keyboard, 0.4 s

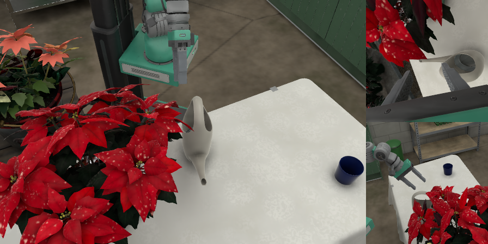R -13 763 801, 3 80 -60, -21 59 78, 64. Camera 1163, 0 77 64, 100 1 0

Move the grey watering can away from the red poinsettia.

> d25 f32 i3 q28 j12
